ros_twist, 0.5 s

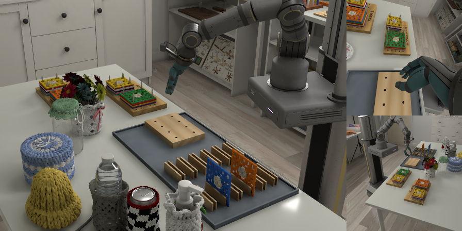R 514 7 142, 42 31 -86, -23 -87 -43, 19, tips 12 24 104, 17 56 106, 3 55 105. Base. Camera 910 1499 828, -24 -86 -45, -97 26 1

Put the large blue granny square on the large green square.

twist: {linear: {x: -0.007, y: 0.256, z: 0.022}, angular: {x: -0.64, y: -0.20, z: 1.48}}
gripper: {position: 0.019}
thumb: {thumb_x: 0.000, thumb_y: 0.000, thumb_z: 0.000}
index: {index_x: 0.000, index_y: 0.000, index_z: 0.000}
middle: {middle_x: 0.000, middle_y: 0.000, middle_z: 0.000}
cmd_vel: {linear: {x: 0.000, y: 0.000}, angular: {z: 0.000}}
